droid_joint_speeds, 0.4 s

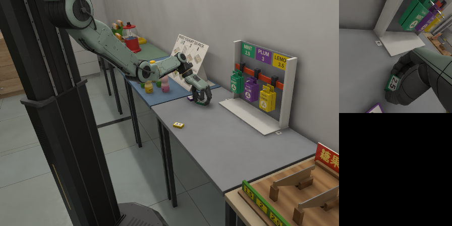R joints -85 36 50 143 89 -85, 262 607 19, 0 0 -100, 99 -16 0, 46, tips 19 21 149, 31 86 150, 8 86 151, -13 48 79. Torso joints 720. Base. Camera 808 -652 715, -45 75 -48, 88 47 -10

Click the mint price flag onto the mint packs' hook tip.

[0.00, -0.01, 0.05, 0.00, 0.03, -0.02, 0.76, 0.006, 0.060, -0.017, -0.005, -0.025, -0.008, -0.002, -0.024, -0.011, 0.000, 0.000, -0.009, 0.000, 0.000, 0.000, 0.000]
